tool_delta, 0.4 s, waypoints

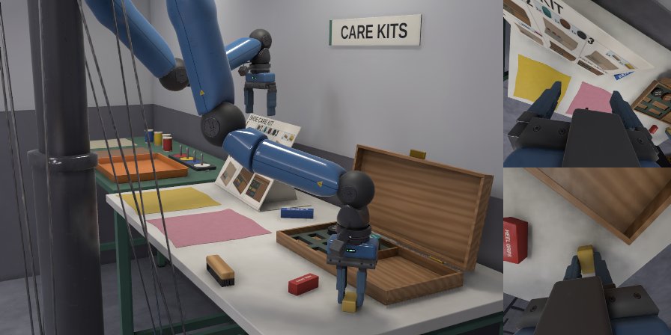R 200 501 1130, 0 100 1, 95 1 -31, 27. L 27 213 1945, 0 100 0, 67 0 -74, 94. Base. Camera 525, 0 20 98, 100 0 0

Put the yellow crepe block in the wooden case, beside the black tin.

R502499485500500500497 L500500500 B500500500
